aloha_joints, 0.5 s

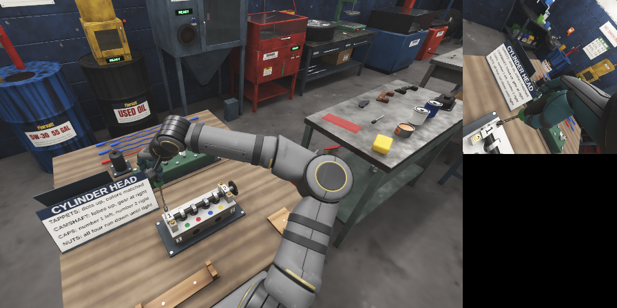R joints 71 61 108 110 -75 58 27, 507 55 293, 7 1 -100, 92 39 7, 41, tips 13 13 104, 20 66 105, 5 66 105. Torso joints 592. Base. Camera 10 113 753, 64 -41 -65, -54 -84 0
[1.231, 1.068, 1.881, 1.919, -1.313, 1.011, 0.470, 0.50, 0.013, 0.013, 0.104, 0.020, 0.066, 0.105, 0.005, 0.066, 0.105, 0.592, 0.000, 0.000, 0.000]

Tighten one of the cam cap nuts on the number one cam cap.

[0.900, 1.314, 1.944, 1.412, -1.007, 1.495, -0.635, 0.51, 0.013, 0.013, 0.104, 0.020, 0.066, 0.105, 0.005, 0.066, 0.105, 0.592, 0.000, 0.000, 0.000]
